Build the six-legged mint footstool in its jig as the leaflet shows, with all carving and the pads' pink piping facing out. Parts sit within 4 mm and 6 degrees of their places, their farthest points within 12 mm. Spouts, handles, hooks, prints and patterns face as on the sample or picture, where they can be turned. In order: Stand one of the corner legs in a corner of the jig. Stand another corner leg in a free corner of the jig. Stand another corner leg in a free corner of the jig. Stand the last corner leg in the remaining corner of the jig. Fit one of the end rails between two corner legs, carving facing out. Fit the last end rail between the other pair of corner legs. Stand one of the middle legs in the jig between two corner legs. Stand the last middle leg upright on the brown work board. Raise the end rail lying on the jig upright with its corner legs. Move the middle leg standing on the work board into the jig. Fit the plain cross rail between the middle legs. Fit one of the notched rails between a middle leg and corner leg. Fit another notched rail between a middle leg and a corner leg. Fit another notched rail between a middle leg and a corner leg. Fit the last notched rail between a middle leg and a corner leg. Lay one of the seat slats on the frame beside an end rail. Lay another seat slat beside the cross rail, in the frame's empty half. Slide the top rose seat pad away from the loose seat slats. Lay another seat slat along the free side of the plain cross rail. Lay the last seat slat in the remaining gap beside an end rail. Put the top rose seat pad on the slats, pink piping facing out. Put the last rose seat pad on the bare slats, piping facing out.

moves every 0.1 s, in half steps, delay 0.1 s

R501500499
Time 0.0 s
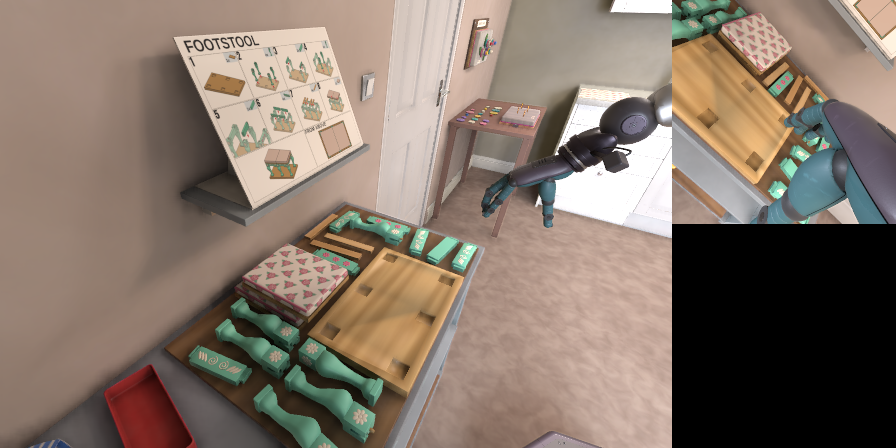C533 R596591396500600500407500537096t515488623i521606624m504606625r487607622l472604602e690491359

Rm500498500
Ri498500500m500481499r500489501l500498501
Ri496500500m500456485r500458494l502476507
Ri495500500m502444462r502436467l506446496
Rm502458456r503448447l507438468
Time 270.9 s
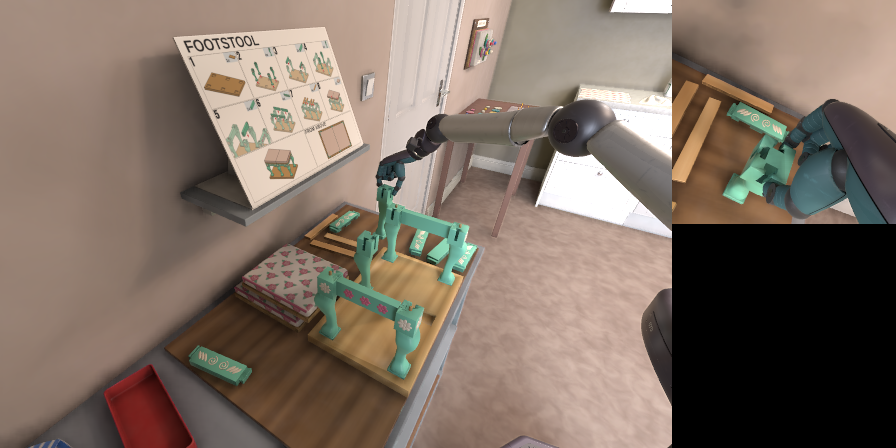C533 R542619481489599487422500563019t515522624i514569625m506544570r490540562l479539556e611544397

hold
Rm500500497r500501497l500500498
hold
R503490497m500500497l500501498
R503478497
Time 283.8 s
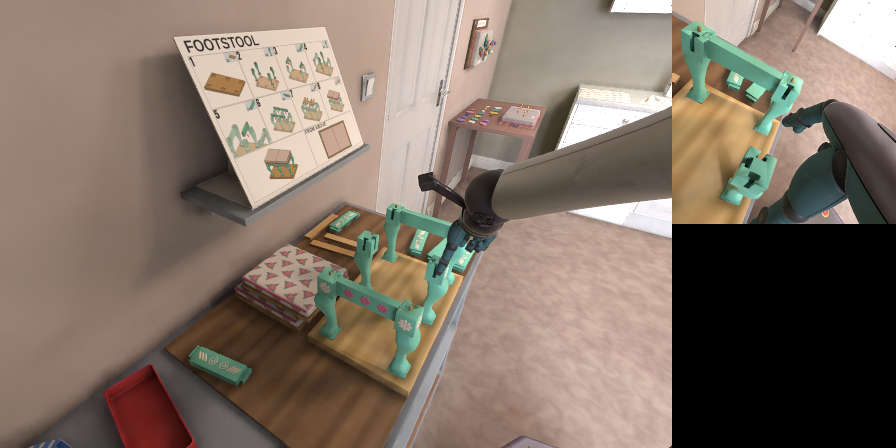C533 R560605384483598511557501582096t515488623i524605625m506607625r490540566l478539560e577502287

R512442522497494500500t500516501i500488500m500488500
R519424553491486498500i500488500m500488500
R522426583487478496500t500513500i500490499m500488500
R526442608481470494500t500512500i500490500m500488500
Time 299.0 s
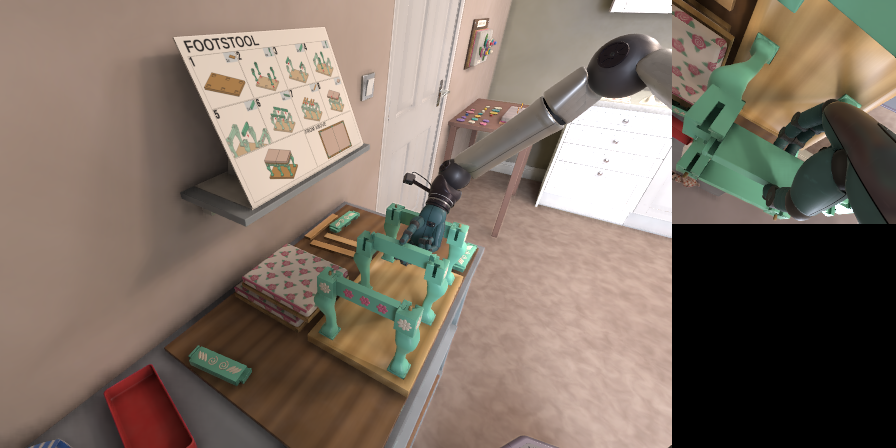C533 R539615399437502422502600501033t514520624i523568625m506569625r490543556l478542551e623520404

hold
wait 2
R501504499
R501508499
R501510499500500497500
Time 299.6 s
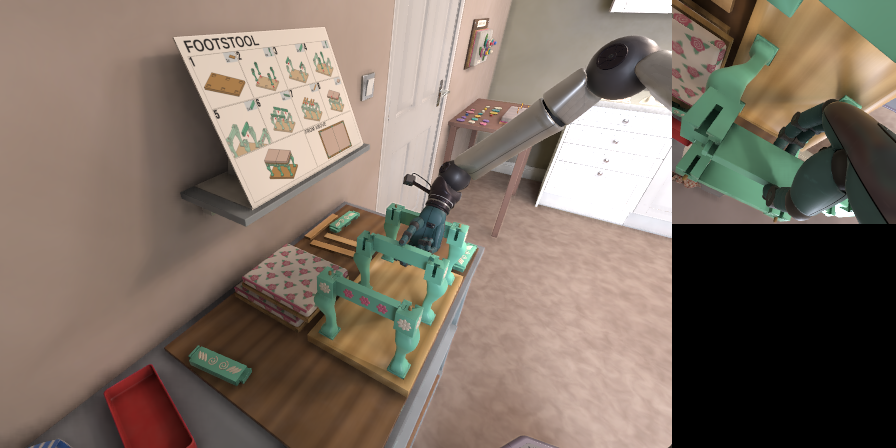C533 R539616400437502423502600501033t514520624i523568625m506569625r490543556l478542551e623521404

R500510497
R500510497
R500512497
R501512499
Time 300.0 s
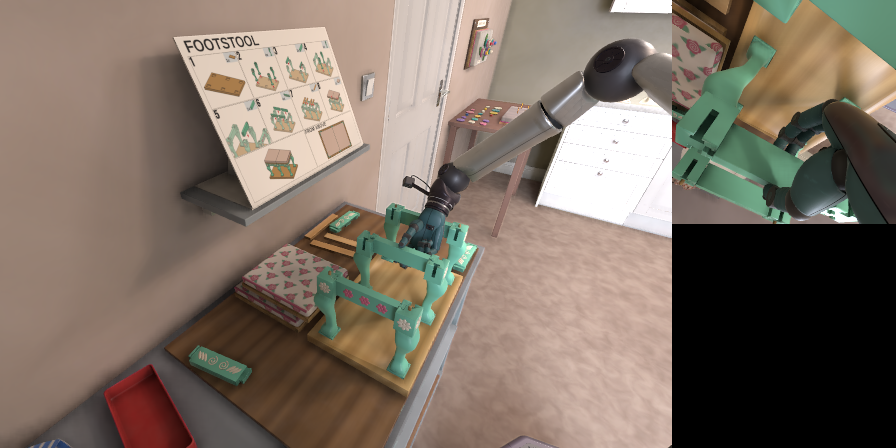C533 R539617400437503423503600501033t514520624i523568625m506569625r490543556l478542551e622522404

R501510499
R501508499
Rt503520496i499495499m500495498
hold
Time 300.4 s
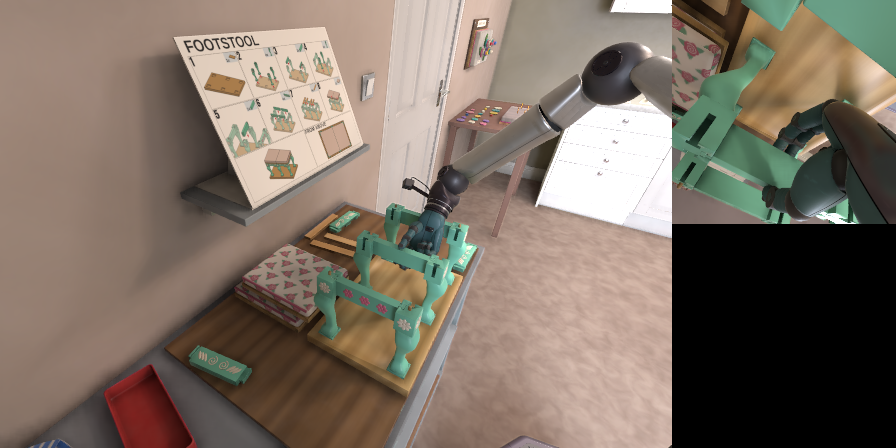C533 R539619400437502423502600501034t514518625i523567625m506567625r490543556l478542551e622523404

hold
R501498499500500500500t501511499i500498500m500498500
R500490497t500501500i501500500m499500500
Rt500498500i500502500m500502500
R500490497t500496500i500504500m500504500
Rt500490500i500512500m500513500r500499502l500499501
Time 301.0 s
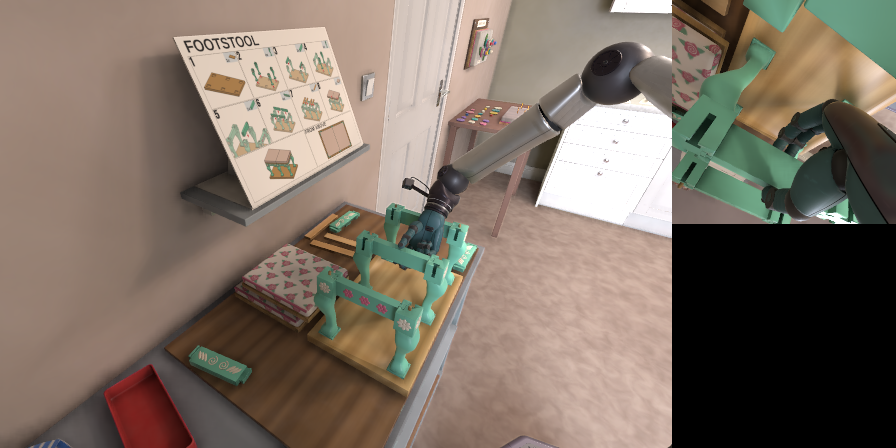C533 R539619400436502423503600501036t514517625i523568625m506568626r490543556l478542551e622523404

Ri500516500m500517500r500497503l501498505
Rt501496500i500512500m500512500r500499505l500499503
Ri500505500m500504500r500499503l501498505
Rr500501504l501499504
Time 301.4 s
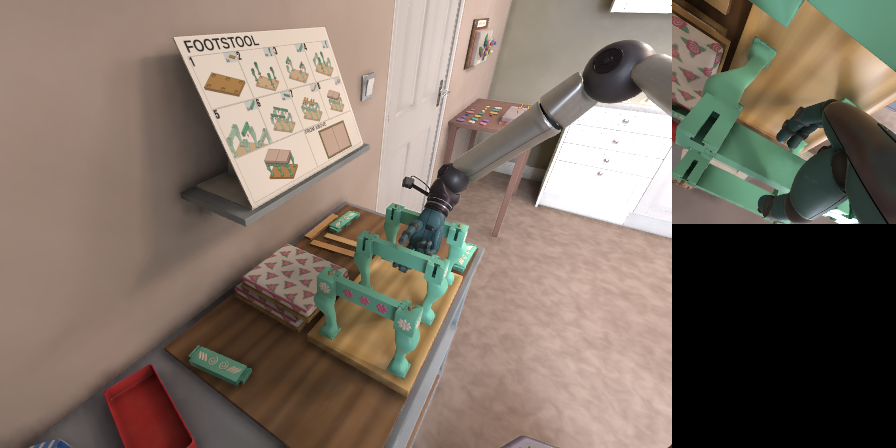C533 R539618400437502423503600501060t514508625i523583625m506584625r490541559l478540554e622522404

Rr500499505
Rr500499505l501499502
Rl500500502
hold
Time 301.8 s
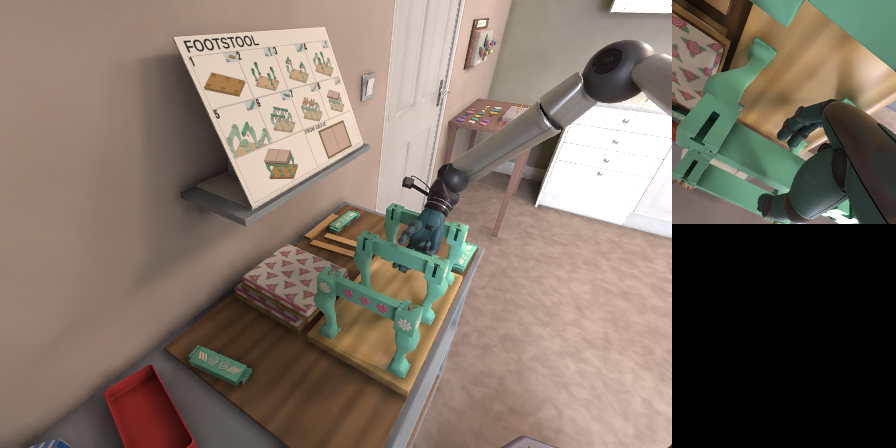C533 R539618400437502423502600501059t515510625i523584625m506584626r490540565l479539558e622522404

hold
R512490514
R521478527
R521454527
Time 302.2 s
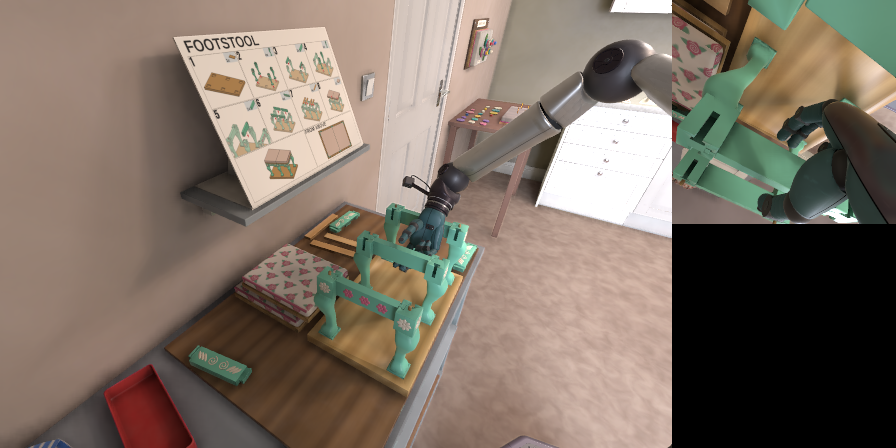C533 R540617401437502423503600501059t515510625i523584625m506584626r490540566l479539560e622522404

R515432516501498501500t500503500i501497500m500497500
R507424507511492499500t500504499i500498500m500497499r500500499
R507428507520484499500t500503500i500498500m500498500r499500500
R513436512530476497500t500505500i500497500m500497500r500500499l500500499
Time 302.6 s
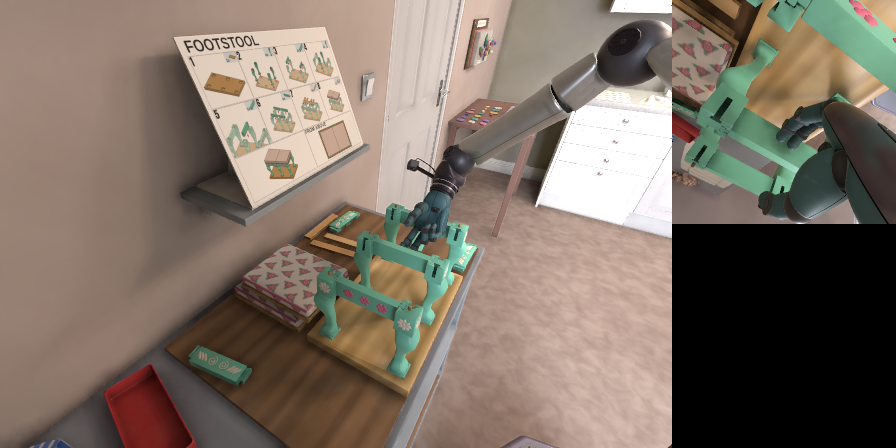C533 R542607404438505421502600504054t515513624i524582625m506581625r490540566l479539560e624515403

R521442519534472498500t500499500i500499500m500500501r500500501l501500500
R528448526535470497500t500499500
R535456530537470496500m500501500
R540462534538470497500
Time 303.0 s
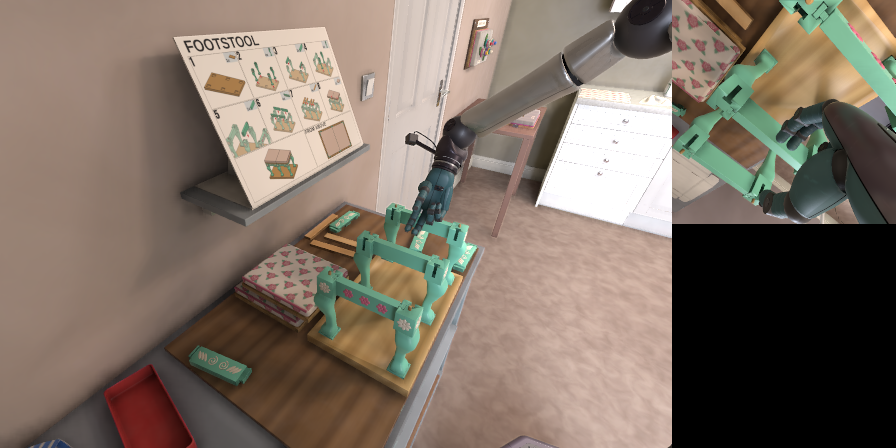C533 R546598408452522415501597524053t515513624i523580625m506581626r490540566l479539560e623504398

R544468535538472500500
R548476536537472501500
R550482537537472501500
R553488537537470501500
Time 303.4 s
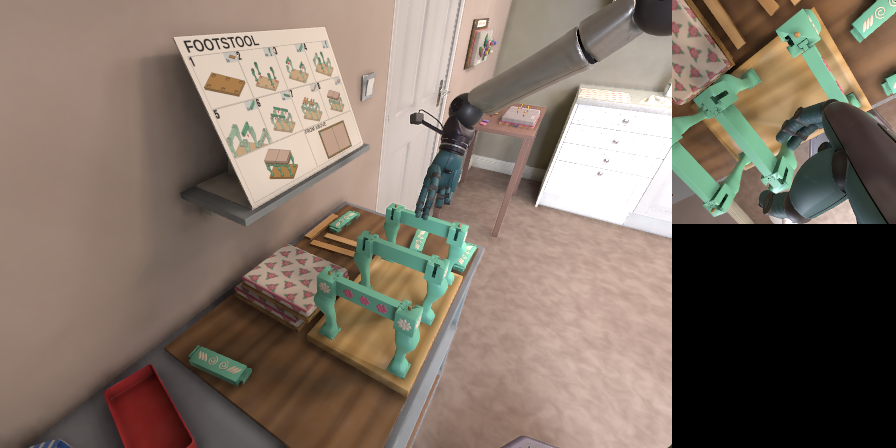C533 R553594413464538415497591542053t515513625i523580625m506581626r490540567l479539560e624495394

R553494537538470503500e525472488
R555500537537470504500
R555506537537472504500
R557514536537470504500
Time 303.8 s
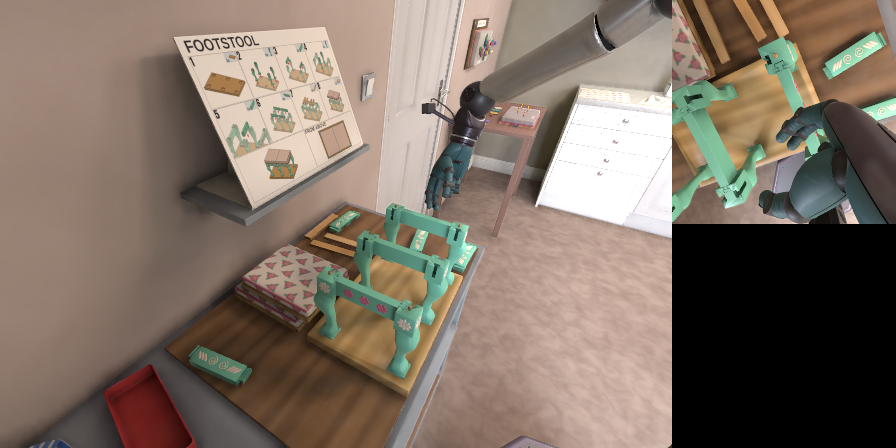C533 R563594421479558421485578561053t515513625i523580625m506581626r490540567l479539560e628490392

R557518536537470504500
R557524533536470505500
R557530533536470505500
R555538532536470508500
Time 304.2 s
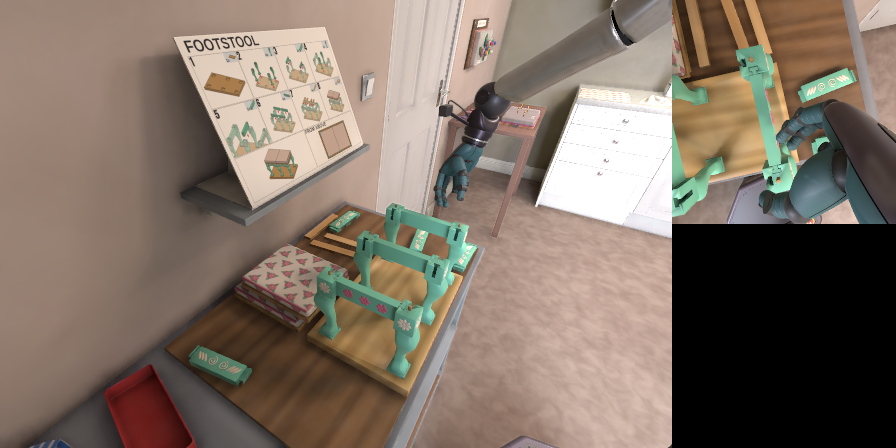C533 R572597428489572431473565571053t515513625i523580625m506581626r490540567l479539560e633488391

R555544532536470508500
R557550530534470507500
R557556530536468505500
R555564529536468505500
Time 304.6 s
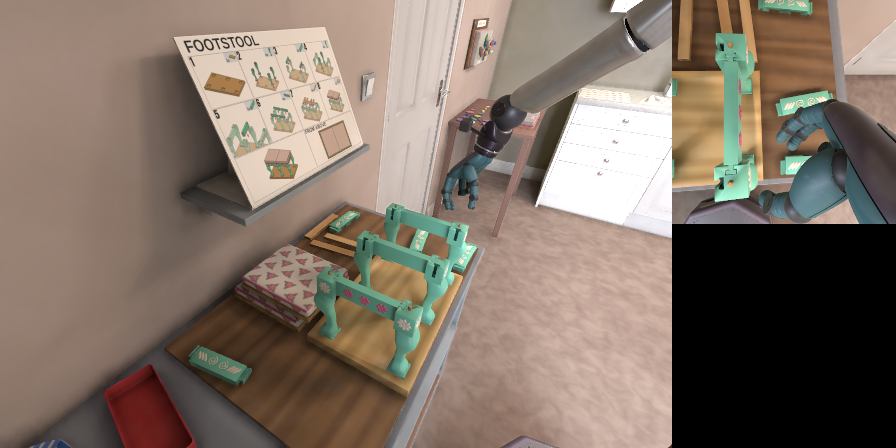C533 R581605434497584446457548576053t515513625i523580625m506581626r490540567l479539560e640488393

R552572529534468507500
R551580527534470507500
R549588526534470507500
R548598525536470508500
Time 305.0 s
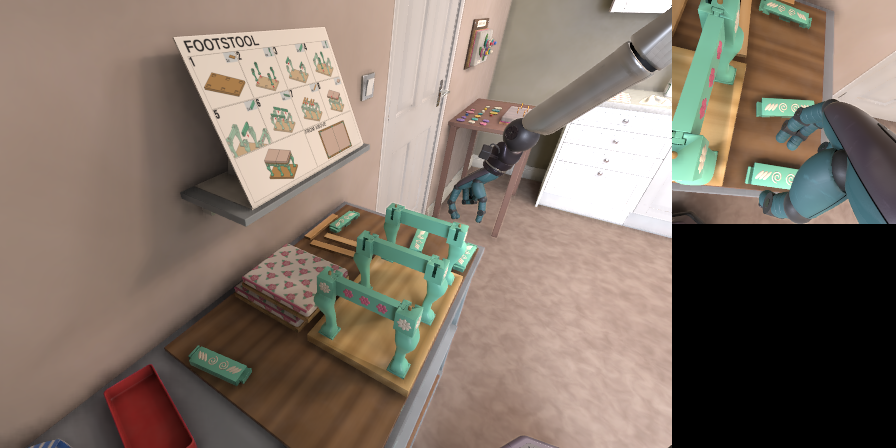C533 R591619441502594466439528574053t515513625i523580625m506581626r490540567l479539560e648495398

R545608522536470508500
R539614519534470507500
R533614517534472507500
R523598510530478506500
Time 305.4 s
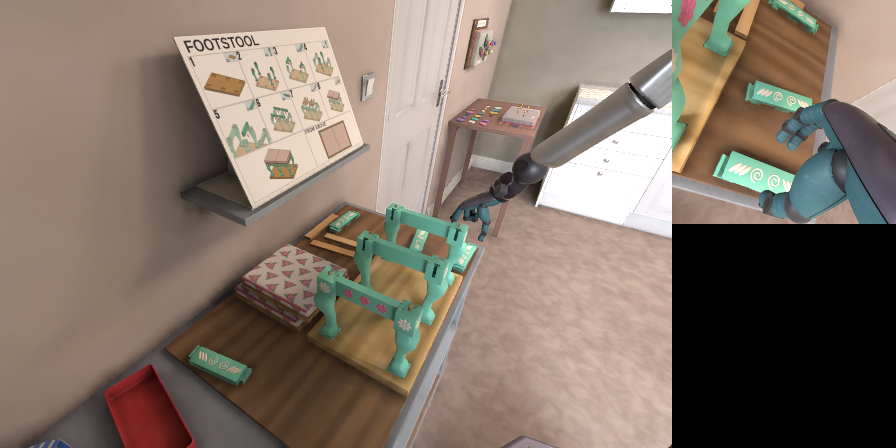C533 R598638446502599486425511565053t515513625i523580625m506581626r490540567l479539560e660511404

R514576505524484506500
R507544501517490505500
hold
hold
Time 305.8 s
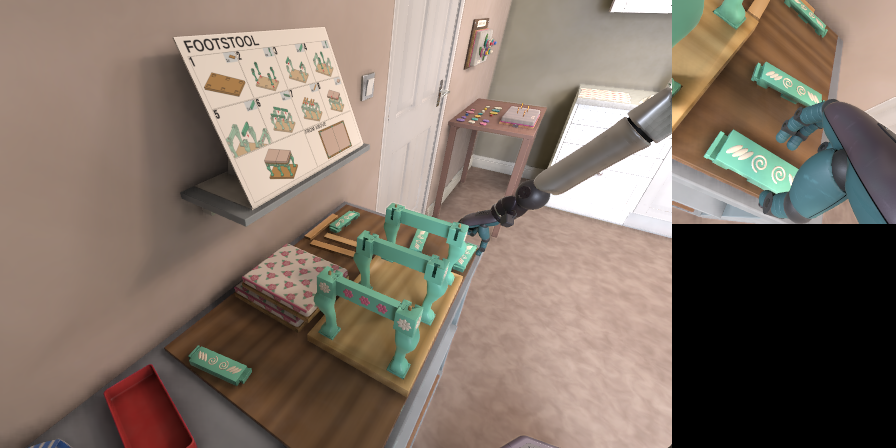C533 R601650448500600498419501559053t515513625i523580625m506581626r490540567l479539560e668527406

hold
hold
R500514497500500497500
R499526499
R499536499
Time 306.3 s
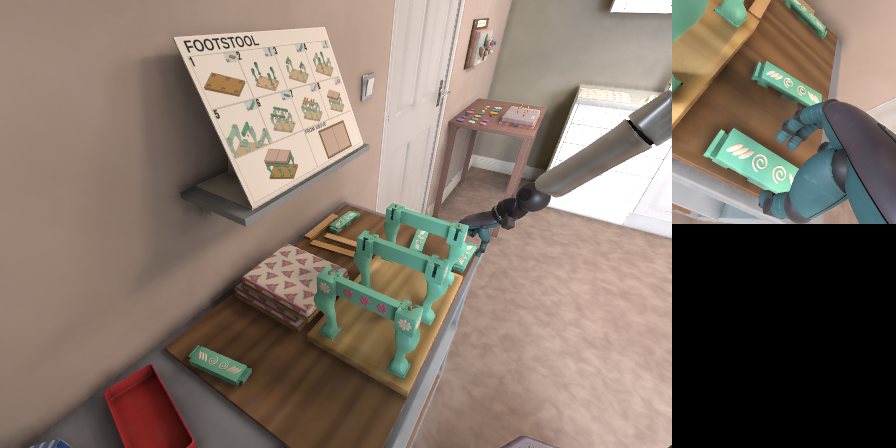C533 R601651448500600500419500558053t515513625i523580625m506581626r490540567l479539560e669529406

R500536500
R501524499
hold
hold
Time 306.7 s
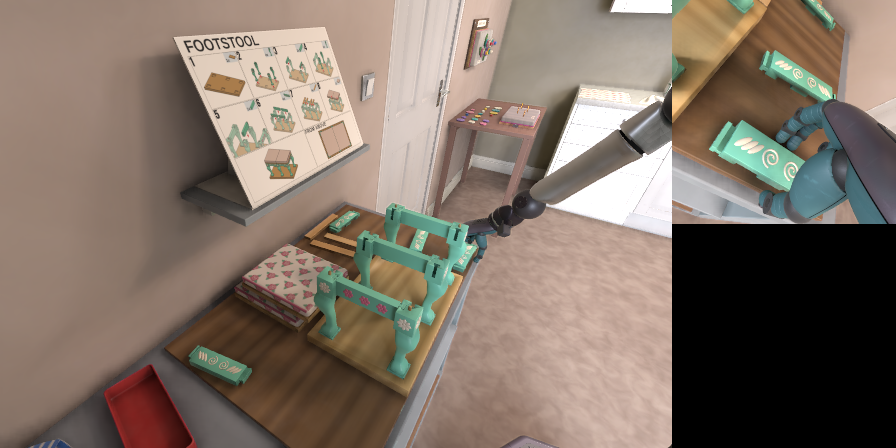C533 R601658448500600500419501558053t515513625i523580625m506581626r490540567l479539560e668534407

Rt500505500i500495500m500495500
hold
Rt500505500i500495500
Rt500505500i500495500m500495500
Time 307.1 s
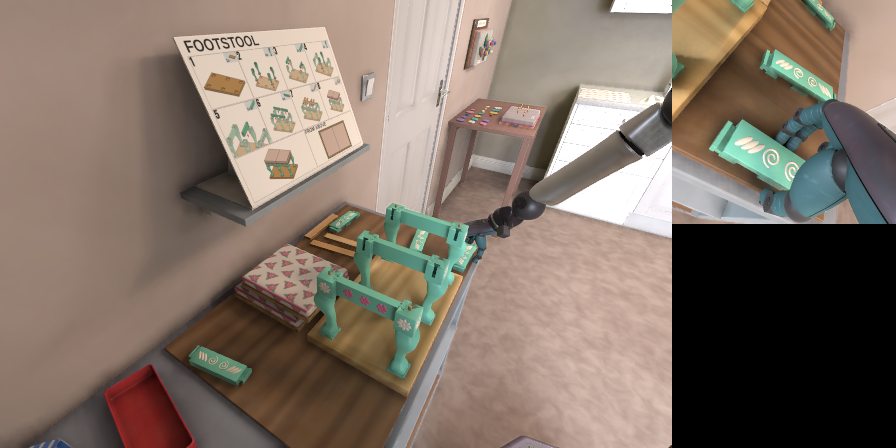C533 R601658449500600500419500558047t515516625i523577625m506578625r490540567l479539560e668534407

Rt500504500i500495500m500495500
Rt500504500i500495500m500495500
Rt500504500i500495500m500494500
Rt499500500i501500500
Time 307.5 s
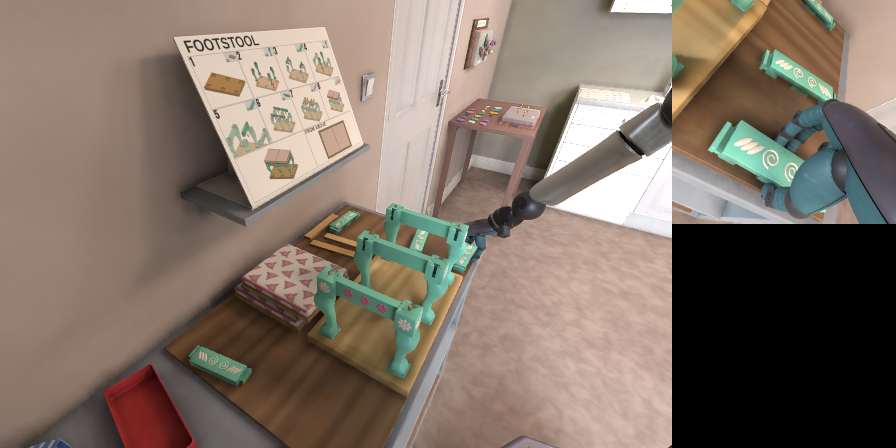C533 R601658449500600500419500558038t515520625i523572625m506575626r490540567l479539560e668534407

Ri500501500m500494500
Rm500494500
hold
R501502496t500502500i500499500m500498499
Rt501509498i500496499m500496498r500500499l500500499
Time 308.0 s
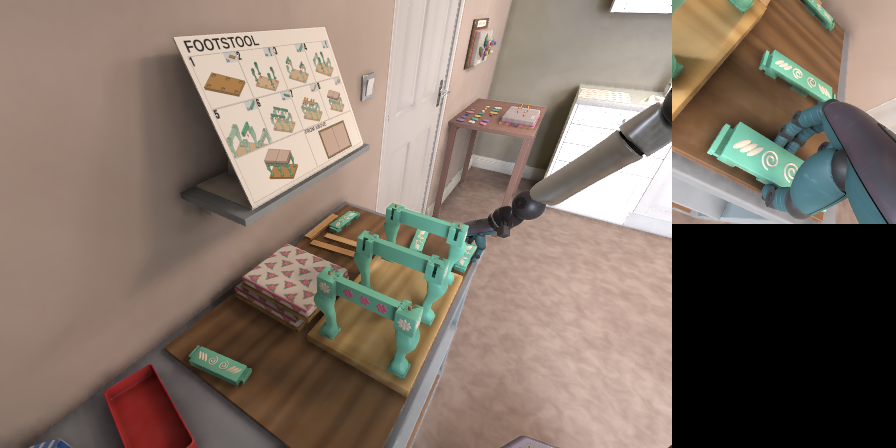C533 R601657449500600500419500558037t515519625i524572626m507572626r490540567l479539560e668534407

Rt501516497i499493499m499493498r500500497l500500497
Rt502519496i499491498m499490497
Rt501517496r500500497
Ri499491498m500489497r500500497l501500497
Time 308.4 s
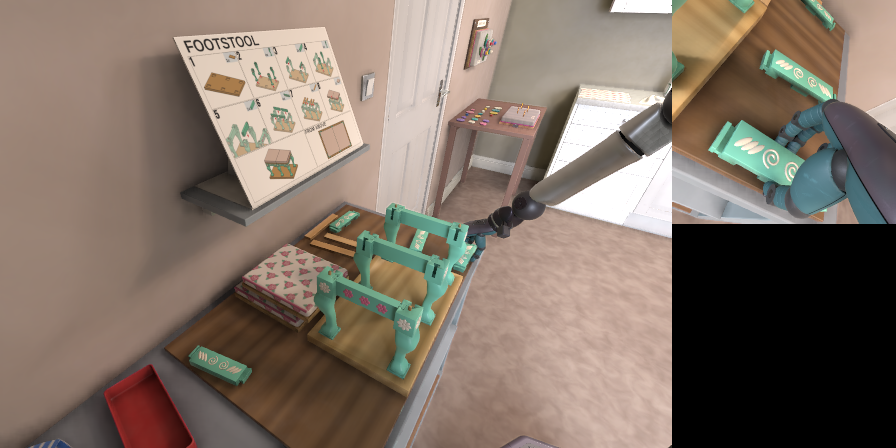C533 R601658449500600500419500558034t515523624i523571625m506571625r490540564l479539557e668534407

Rr500500497
Rr500500497
Rr500500497l500500498
hold
R500486497r500501497l500500498
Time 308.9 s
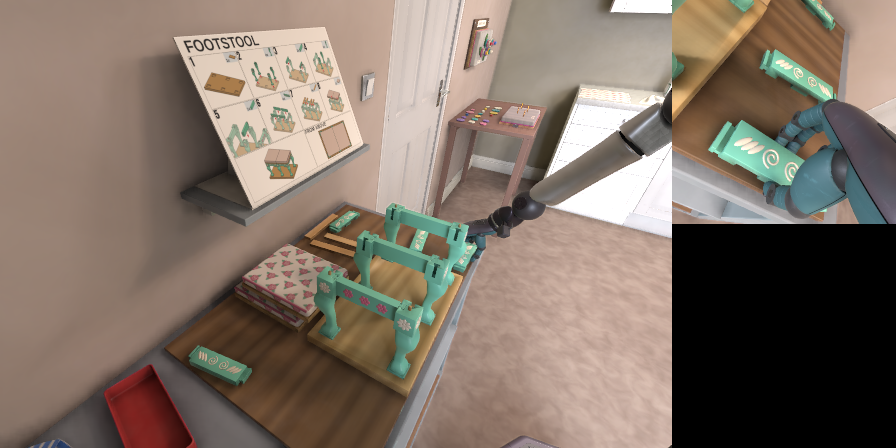C533 R601658449500600500419500558033t515523624i523571625m506571625r490540560l479539554e668534407

R500462497
R501444499494508503500
R501446499489518509500m499491497r500501499l500501499
R503452497482528514500
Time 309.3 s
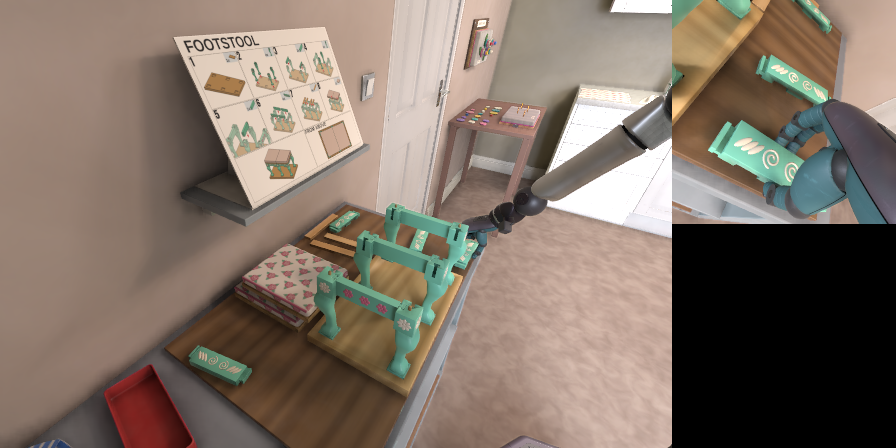C533 R601653448500600499419500559033t515522624i523570625m507570626r490541557l479539552e668530407

R503454497478536515500
R503450494477540514500r499501499l500501499
R502444491477540514500
R501440487477540514500
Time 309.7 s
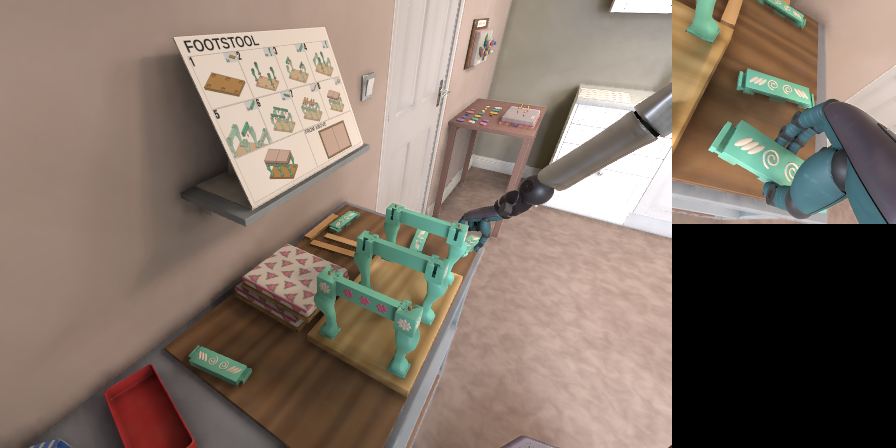C533 R601645448491599488432502573033t515522624i523570625m506571626r490541557l478541551e669523405

R501434484477542514500
R498430479478542512500
R495428476478542512500
R493426472478542512500
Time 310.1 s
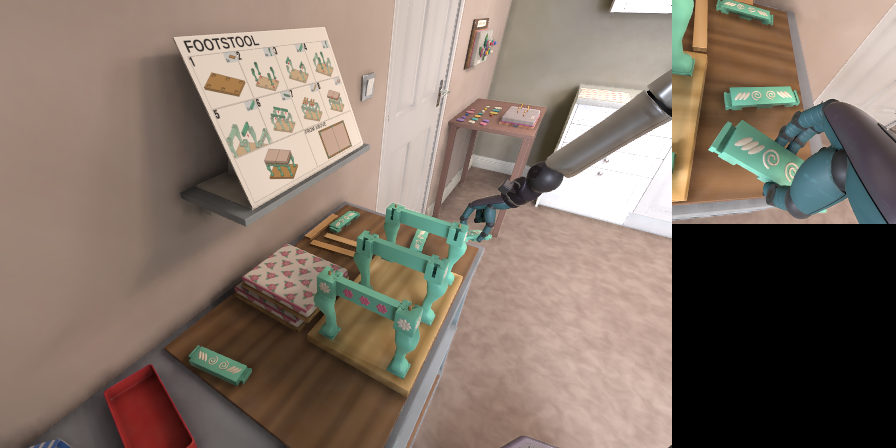C533 R600634445479595479451509587033t515522624i523570625m506571626r490542556l478541551e668512402

R491426468479542514500t500517496r500501500l500501500
R489426465479542514500
R484428461479542514500
R481430458478542512500
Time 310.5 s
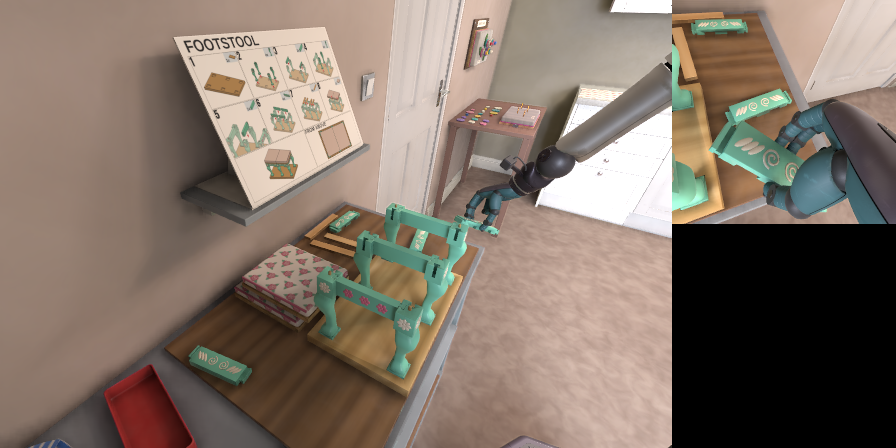C533 R598622440466590474473517595033t514522624i523570625m506571626r490542556l478542551e665498398

R478432453478542512500
R475434450477542514500
R471438446478540515500
R468442443478540515500
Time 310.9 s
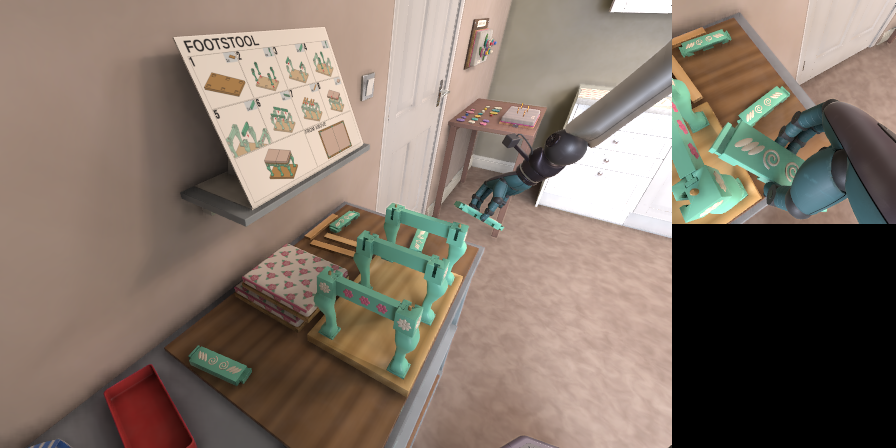C533 R594610433453584473496529596033t514522624i523570625m506571626r490543556l478542551e659486390

R465446441478540515500
R462452438478540515500
R460456437478540515500
R457462434480540516500
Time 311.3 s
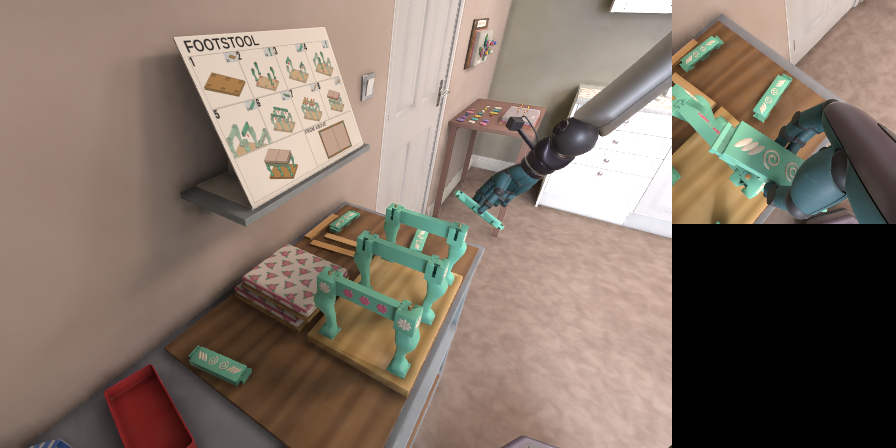C533 R588601423439575475515542590033t514522624i523570625m506571626r490543556l478542551e654476382

R457466434478540518500
R454472431477540519500
R454476431477540519500
R452480429477538519500
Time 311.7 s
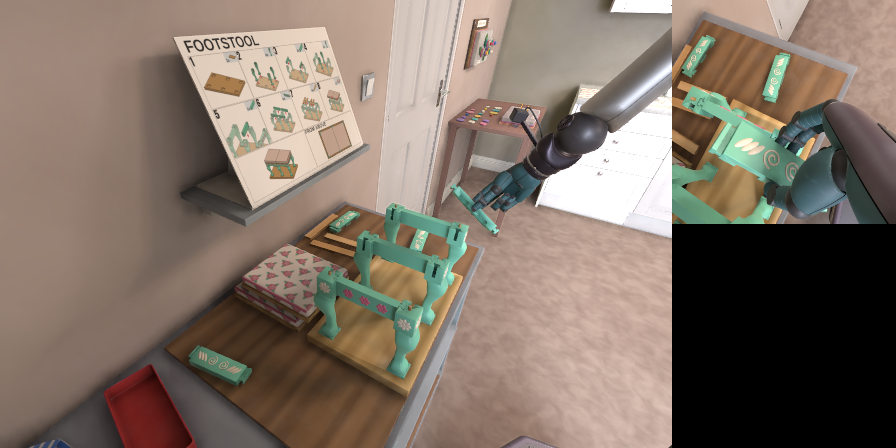C533 R580594413427566483531555578033t514522624i523570625m506571626r490543556l478542551e649470376

R452484431477538519500
R452488431477536522500
R452494431478536524500
R452498431478536524500
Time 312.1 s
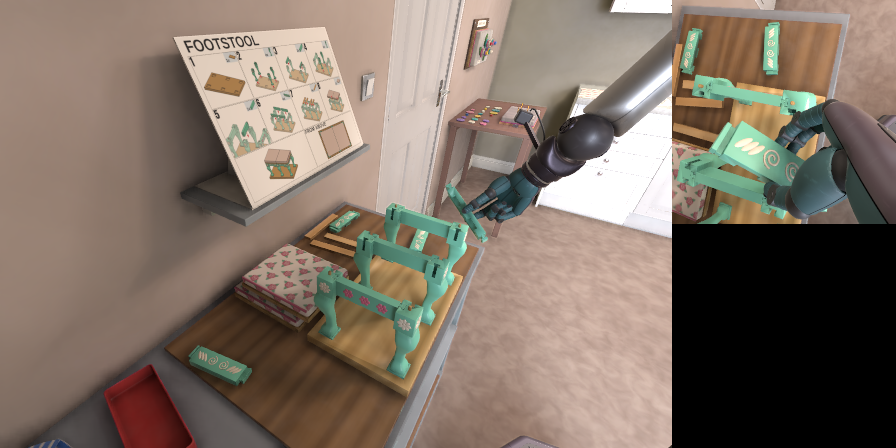C533 R571591401417555492540569561033t514522624i523570625m506571626r490543556l478542551e648469375

R452500434480536525500
R452502434479536526500
R453506436480536528500
R455508437480536531500
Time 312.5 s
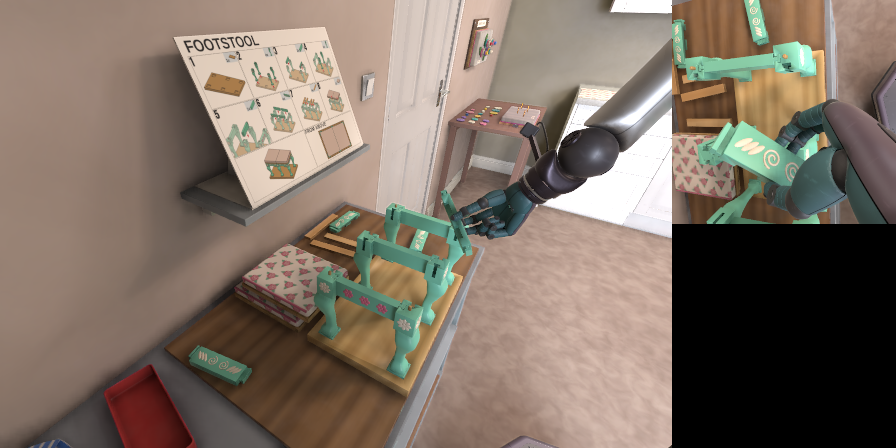C533 R564591391410544503541579545033t514522624i523570625m506571626r490543556l478542551e650478384

R456512438483536530500
R459514441483534530500
R461518445484534532500
R464522448486534533500
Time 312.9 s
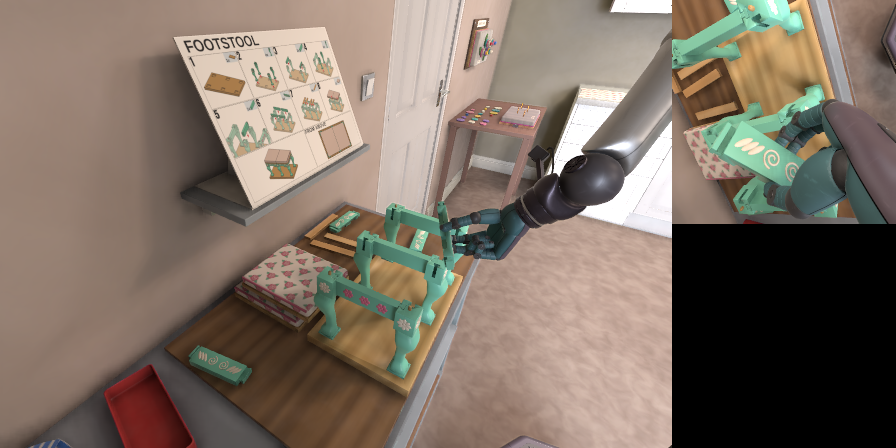C533 R555592380406528520533591525033t514522624i523570625m506571626r490543556l478542551e647495398

R468528449489536533500
R471534455489536533500
R476540459492536533500
R482544467491532530500
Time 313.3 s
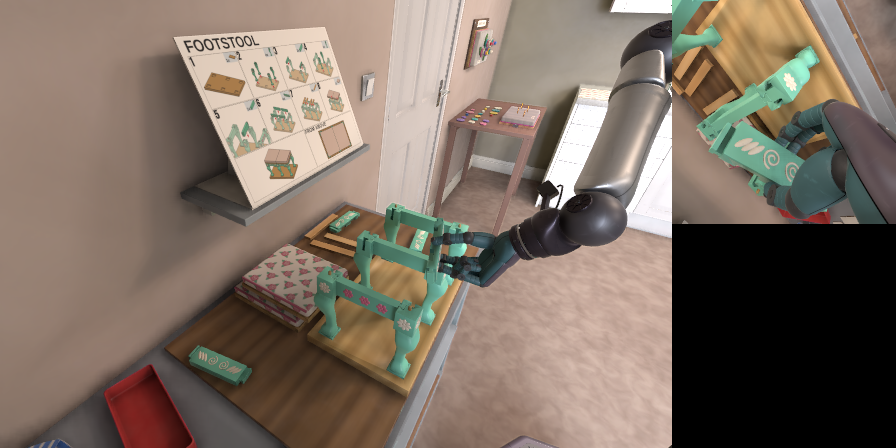C533 R549595374408515536521597514033t514522624i523570625m506571626r490543556l478542551e635519406

R488546475494528524500
R495538485495520517500
hold
R501510496
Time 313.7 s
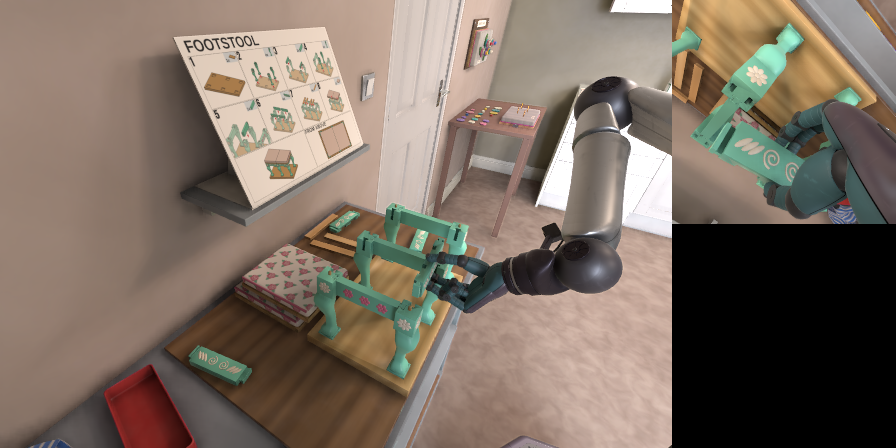C533 R546603369415502553506600506033t514522624i523570625m506571626r490543556l478542551e625538406

R501502499
hold
hold
hold
hold
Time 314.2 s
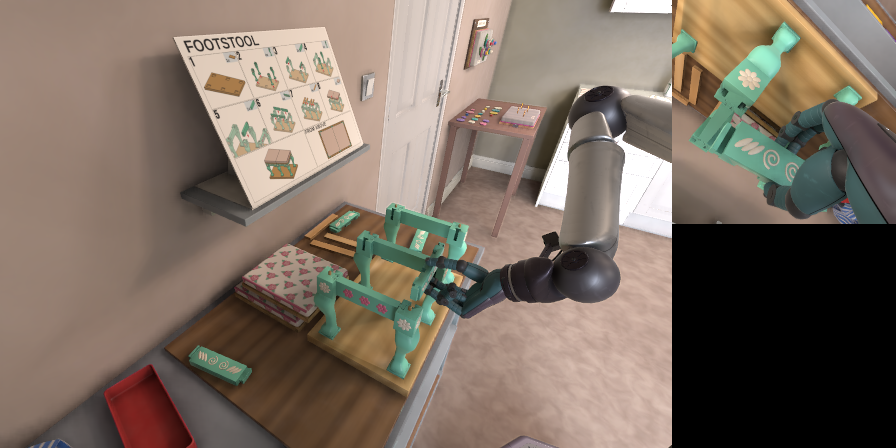C533 R546605369416501554504600505033t514522624i523570625m506571626r490543556l478542551e624541406

R501498501
hold
R501498501
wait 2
R503504500
R503508500499502501500t499517496m501491497
R503512500
R503514500499500501500
